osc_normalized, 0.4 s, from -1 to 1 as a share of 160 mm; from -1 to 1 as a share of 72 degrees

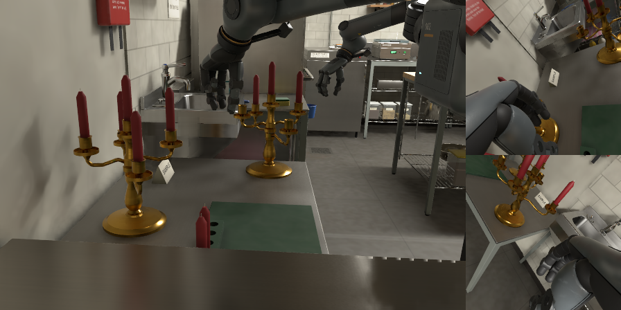R 265 -648 1025, 0 -1 -100, 91 42 -1, 29, tips 17 24 123, 26 70 124, 6 70 124, -13 40 67. L 598 154 1117, 0 -1 -100, -59 80 -1, 34, tips 16 -22 123, 26 -72 125, 6 -72 125, -13 -40 66. Base. Camera 510 1035 1280, 8 -95 -30, -100 -8 1

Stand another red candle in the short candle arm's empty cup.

[0.000, 0.000, 0.000, 0.000, 0.000, 0.000, 0.39, 0.000, 0.000, 0.000, 0.000, 0.000, 0.000, 0.000, 0.000, 0.000, 0.000, 0.000, 0.000, 0.102, 0.471, -0.343, -0.004, 0.002, 0.024, 0.28, 0.000, 0.000, 0.000, 0.000, 0.000, 0.000, 0.000, 0.000, 0.000, 0.000, 0.000, 0.000, 0.000, 0.000, 0.000]
